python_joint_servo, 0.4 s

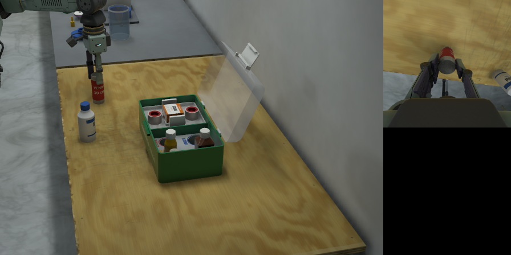R joints -75 100 74 126 72 97 132, 588 63 95, 0 -1 -100, -10 -99 1, 37. Torso joints 548. Base. Camera 15 -1486 883, 44 74 -51, 86 -50 2
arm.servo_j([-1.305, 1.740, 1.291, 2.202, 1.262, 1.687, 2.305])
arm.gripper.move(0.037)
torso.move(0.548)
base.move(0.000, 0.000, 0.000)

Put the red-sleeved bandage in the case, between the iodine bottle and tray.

arm.servo_j([-1.293, 1.767, 1.252, 2.182, 1.220, 1.707, 2.286])
arm.gripper.move(0.036)
